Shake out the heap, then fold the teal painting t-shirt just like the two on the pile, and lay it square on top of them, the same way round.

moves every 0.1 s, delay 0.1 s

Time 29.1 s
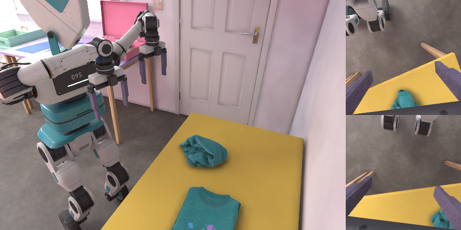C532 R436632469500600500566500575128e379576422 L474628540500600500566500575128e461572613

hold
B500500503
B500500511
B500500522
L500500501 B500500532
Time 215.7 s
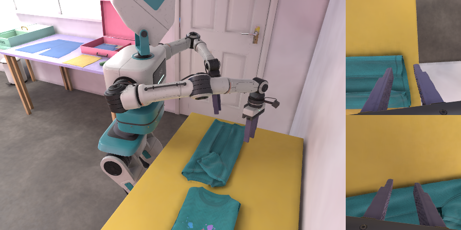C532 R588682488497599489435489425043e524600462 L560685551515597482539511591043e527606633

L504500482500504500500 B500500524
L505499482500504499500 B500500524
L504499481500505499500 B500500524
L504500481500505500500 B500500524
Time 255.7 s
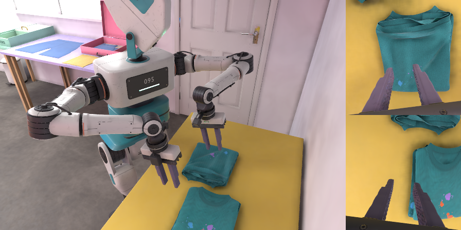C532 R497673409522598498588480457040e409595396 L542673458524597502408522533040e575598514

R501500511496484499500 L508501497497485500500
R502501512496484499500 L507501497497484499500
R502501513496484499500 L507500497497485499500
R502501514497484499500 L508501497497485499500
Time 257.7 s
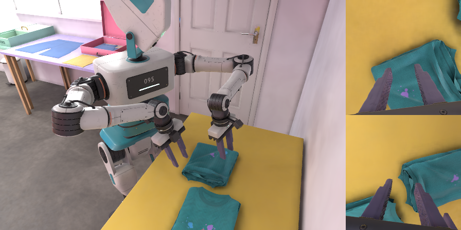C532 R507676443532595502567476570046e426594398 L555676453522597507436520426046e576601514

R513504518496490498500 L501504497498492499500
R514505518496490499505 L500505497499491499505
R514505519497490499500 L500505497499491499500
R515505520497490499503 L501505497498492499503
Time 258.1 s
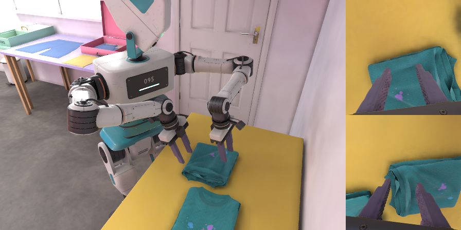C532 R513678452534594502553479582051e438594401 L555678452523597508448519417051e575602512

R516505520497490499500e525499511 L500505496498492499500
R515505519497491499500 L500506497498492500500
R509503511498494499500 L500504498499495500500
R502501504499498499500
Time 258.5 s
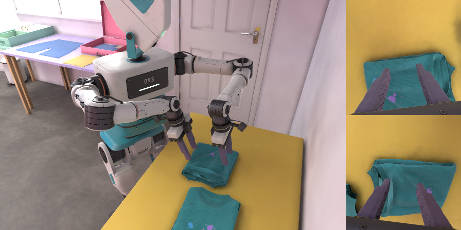C532 R519680459534594502543483589054e446594405 L556680451523597508457517411054e575604511

R500500500
hold
hold
hold
R500507499 L500507500
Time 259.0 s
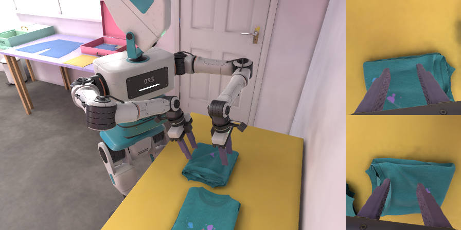C532 R519680459535594502542483589054e447594405 L556680450523597508458518411054e575604511

R501513499 L500515499
R502514498 L499517498
R501513498 L499514498
R500512498 L499512497
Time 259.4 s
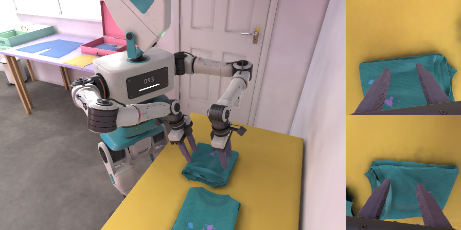C532 R520684459535594502542483589054e448597405 L555685450523597508458518411054e574606510

R499510497 L499511496
R499509496 L498510495
R498509495 L497509494
R497507494 L496507492
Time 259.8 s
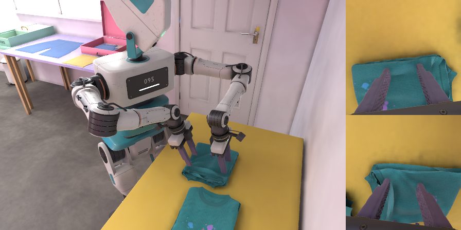C532 R519689458535594502542483589054e448600405 L555690448523597508458518411054e573609508

R497505493 L496505491
R496503493 L495502491
R496502493 L495501491
R496501493 L495501490
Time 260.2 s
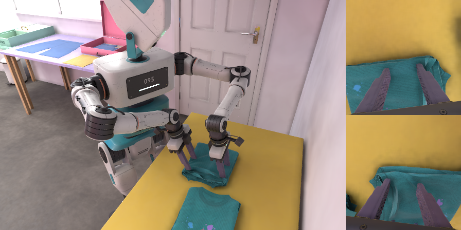C532 R518692455535594502542483589054e445601403 L553692445523597508458518411054e571611504

R496501492 L495501490
R496500492 L494500490
R496500492 L495500489
R497501492 L495500489
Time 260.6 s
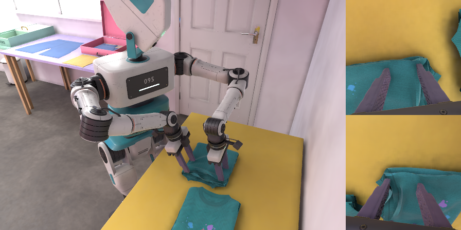C532 R516692452535594502542483589054e442601402 L551693440523597508458518411054e568611500

R497501492 L495500490
R497500493 L496500491
R497500494 L496500491
R497501495 L496500492
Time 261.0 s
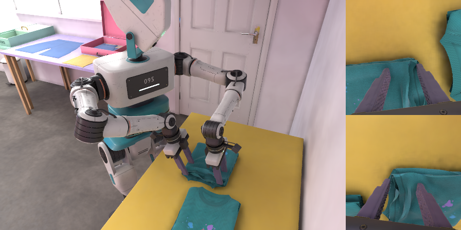C532 R515692448535594502542483589054e439601400 L549693436523597508458518411054e565612496

R497501495 L497501494
R498501496 L498501495
R499501497 L499501496
R499502497 L499502497
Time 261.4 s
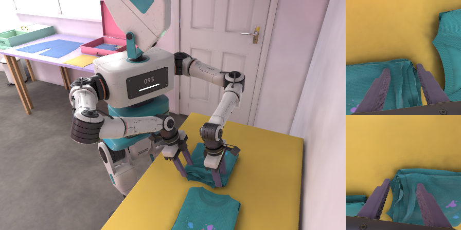C532 R514692446535594502542483589054e437602400 L547693433523597508457518411054e563612494

R499502498 L499502498
R499501499 L499501499
hold
hold
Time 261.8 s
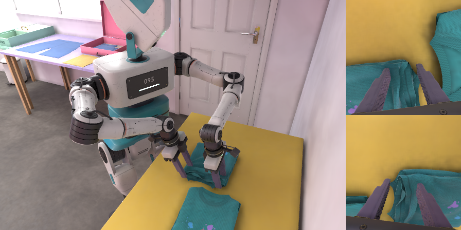C532 R513693445535594502542483589054e436602399 L547694432523597508458518411054e563613493

R500503499 L500503500
R500505499 L500505499
R499506499 L500505499
R499505499 L500505499
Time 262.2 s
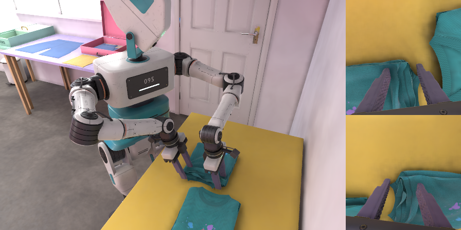C532 R513695445535594502542483589054e436603399 L547695432523597508457518411054e562613493

R500504499 L500505500
R500504499 L500504500
R500504500 L500503500
R500504500 L500503500
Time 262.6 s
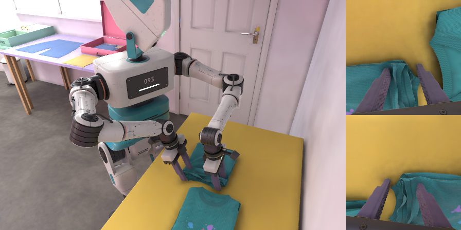C532 R513697444535594502542483589054e436604399 L547697432523597508458518411054e562614493

R500504500 L500504500
R500503500 L500504500
hold
hold
hold
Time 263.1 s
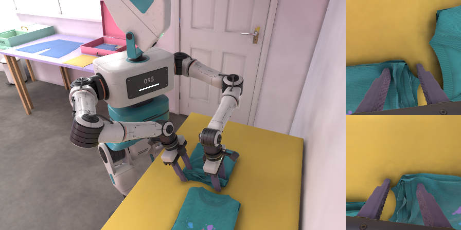C532 R513698444535594501542483589054e436605399 L547698432523597508458517411054e562615493

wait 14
R501502501501500500492 L500502501500500500493
R501503502501500500488 L501502502501500500489
R501503503
R502503503502500499484 L501502502501500499495
R502502503 L501502502501500499500
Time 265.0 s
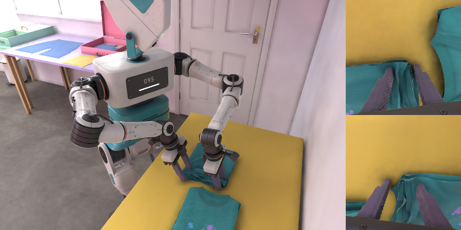C532 R513698445535594502542483589044e437605399 L547698432523597509458518411043e562615493

R502502503502500499496 L501501503502500499496
R502502503502499499500
R502502502502499499496 L502501503502500499495
R502502503503500498500 L502501503503500499500
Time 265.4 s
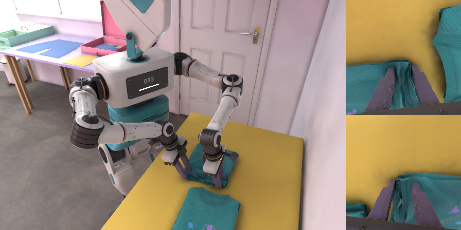C532 R513698446536593504542480589035e436606399 L547698433524596510458520412035e561615492

R502502503503500498496 L502501502503500499496
R502502504503500499500 L501502502502500499500
R502502503502500499495 L501501503502500499496
R502502504503500498500 L502502503503500499500
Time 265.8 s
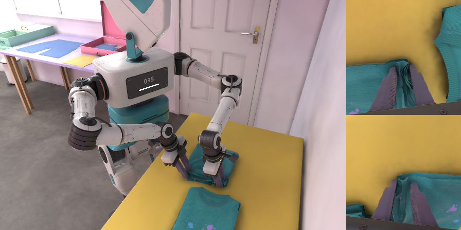C532 R514698447538592508542476588022e435607398 L548698434526596514458524412023e560615491

R501502502503500499497 L502501503503500499496
R501502502503500499500 L502502503502500499500
R501502502502500499495 L501501502502500499495
R501502503503500499500 L502502502503500498500
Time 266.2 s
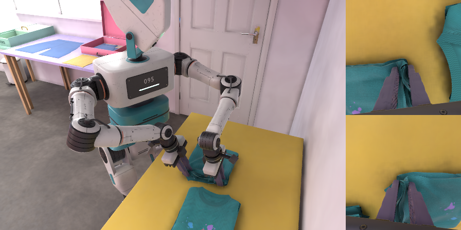C532 R515698448539591511541472587020e433608398 L548698435527595517459527413020e559615490

R501502502503500499496e497501499 L501502502503500498496
R500502502503500499500e497499499 L502502503503500499500
R501502502503500499497e495502498 L502502503503500499497
R501503502503500499500e496505499 L502502503503500498500
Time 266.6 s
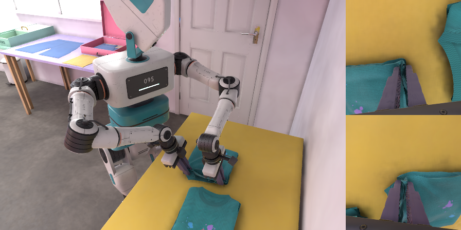C532 R515698448541590514540468586012e432608397 L549698436529593521459532414012e557615488

R501503502503500499497 L501502502503500499497
hold
hold
R499503501500500500500
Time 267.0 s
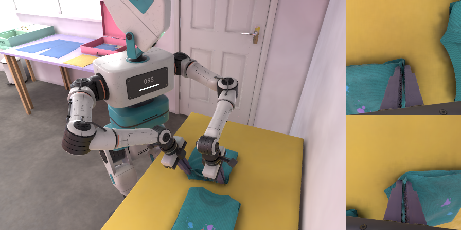C532 R516698449543589518540464584007e430609397 L549698436530592525460536416007e556616487

hold
hold
R500500500500500500505 L500500500
hold
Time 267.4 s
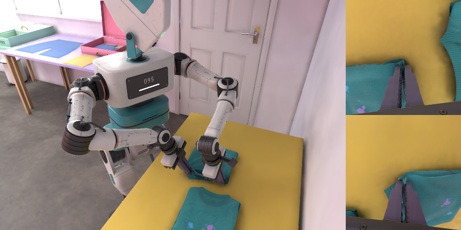C532 R515698449543588518540464584006e430609397 L549698436530592525460536416007e556616487

hold
R501502500500500500497
hold
R500501500
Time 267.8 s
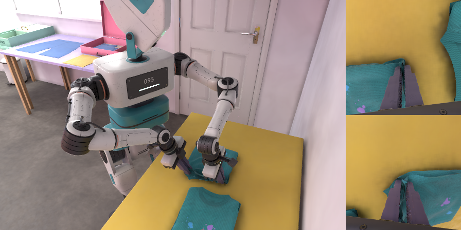C532 R516697449543588518540463584011e430609397 L549698436530592525460536416007e556616487

hold
hold
hold
R499500499499501502500
R498499498498502504507
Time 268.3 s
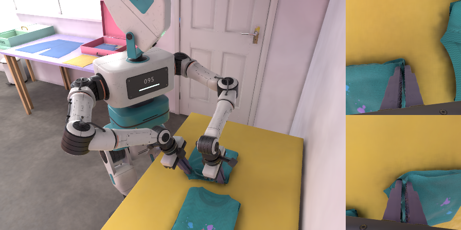C532 R515697449543588518540464584008e429609397 L549698436530592525460536416007e556616487

R498498497498503504500
R498498497499503503515
R498498498499503503500
R498498498498502504523
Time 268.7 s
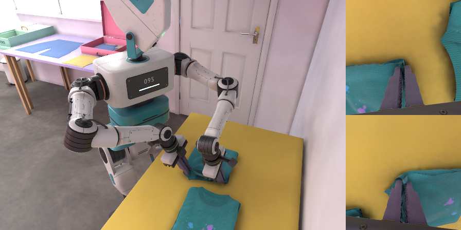C532 R514696448539591514545468583013e432607397 L549698436530592525460536416007e556616487

R498499499498502504500
R499499499499503504504
R498499499499504505500
R498499500499506505504
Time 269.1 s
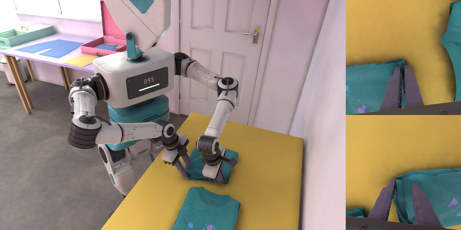C532 R514696448534594510551473582035e435605398 L549698436530592525460536416007e556616487

R498499500500507506500
R498499500500506506505
R498500499500506506500
R498500500500506506504
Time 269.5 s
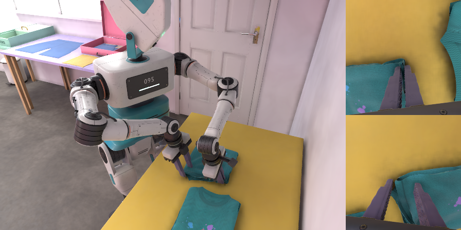C532 R513695448526596507560478577044e439604400 L549698436530592525460536416007e556616487

R497500500499506506500
R497500500499506506505
R498500501500506506500
R498500501500506506500
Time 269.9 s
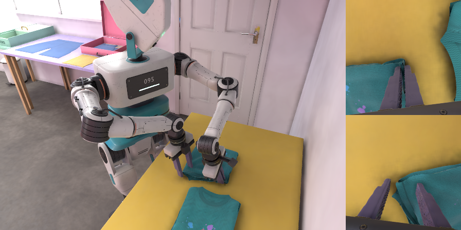C532 R511695448517598504569485571053e443603402 L549698436530592525460536416007e556616487

hold
R500500500500501501500
hold
hold
hold
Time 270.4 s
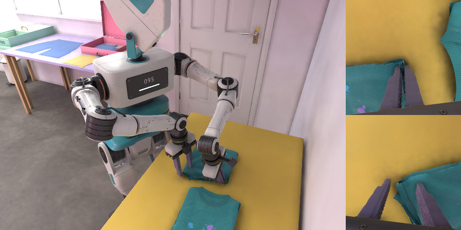C532 R511695448513599503573488567053e446602403 L549698436530592525460536416007e556616487

hold
R501503501
R501505502500500500503
R502506502
R502506502
R501505501
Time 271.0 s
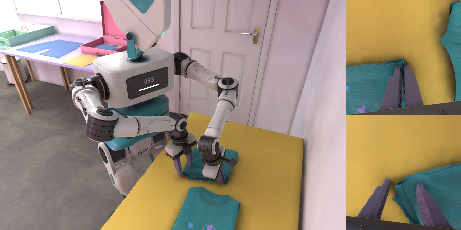C532 R512697449513599503573488567056e447604404 L549698436530592525460536416007e556616487

R501503500499500500500
R501503500
R500503500
R500504500
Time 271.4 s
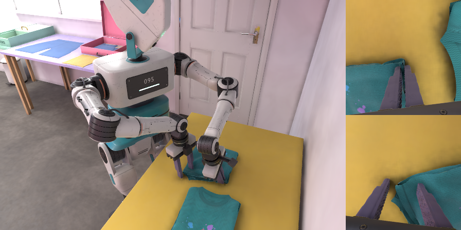C532 R512699449513599502573489568056e448604404 L549698436530592525460536416007e556616487

R500504500500500501493
R501504500
R501504501501500500489
R502504501
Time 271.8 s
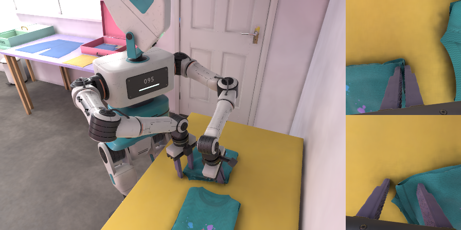C532 R512699449512599502573489568056e448604405 L549698436530592525460536416007e556616487

R503504502501500499484
R503504503
R504504503501500498480
R505504504
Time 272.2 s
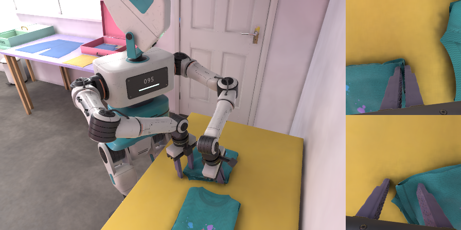C532 R512699449513599503573489567056e448604404 L549698436531592525460536416007e556616487

R502504502501500499493
hold
R500504501501501499496
R501504501
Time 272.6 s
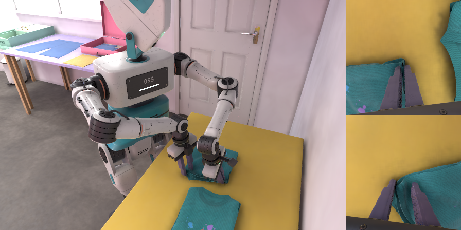C532 R514699450515599505572485567033e448605404 L549698436530592525460536416007e556616487

R501504501501500500497
R501504501501500499500
R501504501501500499500
hold
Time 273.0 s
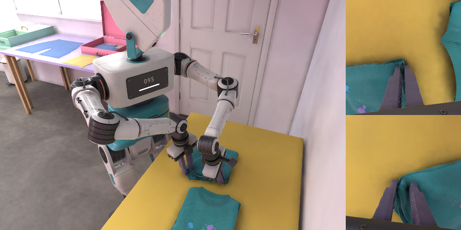C532 R514699451518598507572483567026e447606404 L549698436530592525460536416007e556616487

hold
hold
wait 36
R501504501501500500494
R501504501501500499490
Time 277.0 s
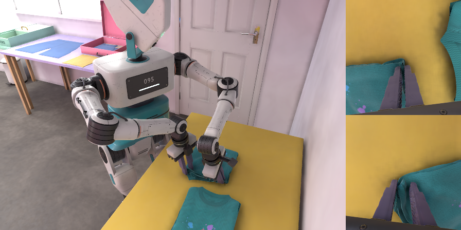C532 R514699451518598507572482567026e446606403 L549698436530592525460536416007e556616487

R502505502501500499500
R503505502501500499490
R502505502501500499494
R501505502501500499493
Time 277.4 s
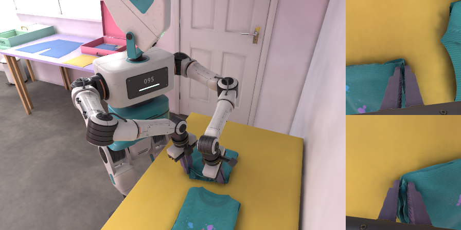C532 R515699452520598509572479566016e446607403 L549698436530592525460536416007e556616487

R502505502501500499500
R502505502501500499492
R501505502501500499500
R499506502501500500495
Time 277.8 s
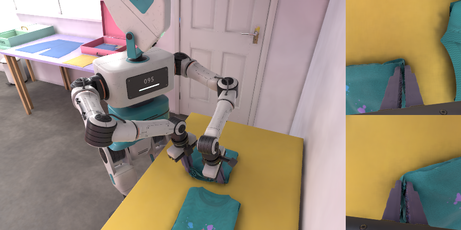C532 R516698452523597510571476566009e445607403 L549698436530592525460536416007e556616487

hold
hold
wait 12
R499503501500499501500 L501499500
R499500501499499500500 L501496500
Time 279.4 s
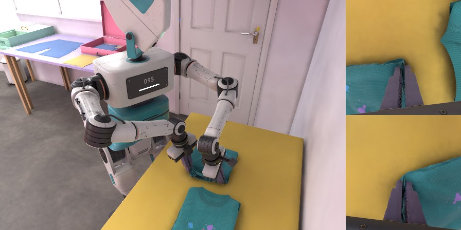C532 R517698452523597511571475566006e445608402 L549698436530592525460536416007e556616487

R499497501498499499500 L500494500499500500500
R499494500498498499500 L500493501
R499491500499498499500 L501492501499500500500
R500490501499498499500 L501491500
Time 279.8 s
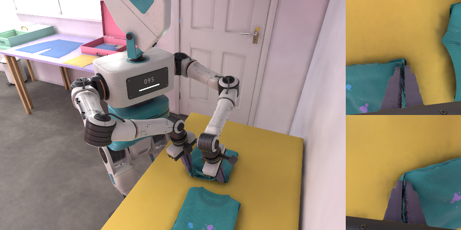C532 R516697453524597509569476568006e444606402 L549696437531592524460535415006e557614488

R500490501498498498500e500489501 L500491500498500501500
R500490501497497498500 L500491501
R501489501497496498500 L501490501498500501500
R501489500497496498500 L501489501498500501500
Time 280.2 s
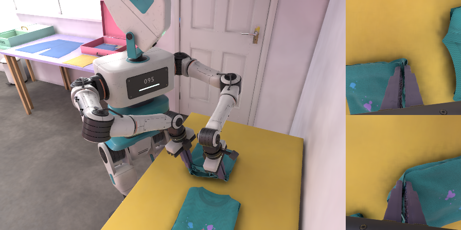C532 R516692453527596508566476571006e444602402 L549692437530593522459533415006e559612490

R501488500497497498500 L501489501498499501500
R501487501498497498500 L502489502498499501500
R501487501498497498500 L502488502498500501500
R501487501497497497500 L501487501498500501500
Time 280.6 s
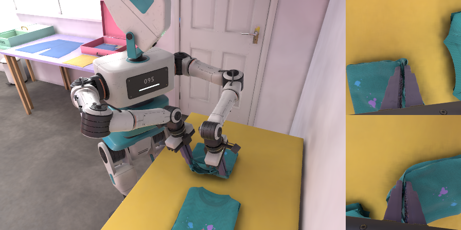C532 R517687453530595505562477575006e443599403 L550687438528594519460529413006e562609492

R501487502497497497500 L501487502498500501500
R500487502498497498500 L502488502499500501500
R500492501499498499500 L502492501
hold
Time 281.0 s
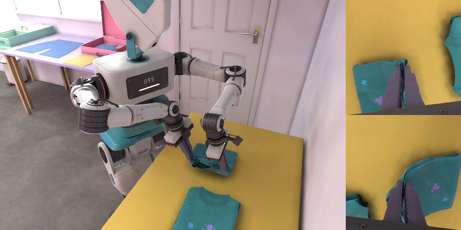C532 R517681454533594503557477579006e442595403 L551681438527595516459526413006e564606495

R500500500 L500501500500500500500
L500501500
hold
L500500500
R500498500499499500500 L500498500
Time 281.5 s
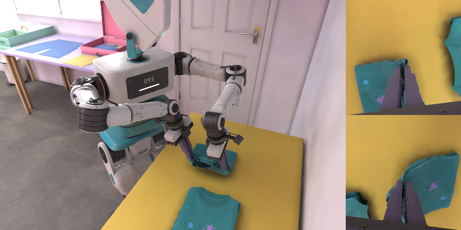C532 R517680454533594503557477579006e442595403 L551680438527595516459526413006e564606495

R502491502498498500500 L501491502498500501500
R503484503497497500500 L503483504496500502500
R503481504496497500500 L504480504496500502500
R503481504496497500500 L503481503497500502500
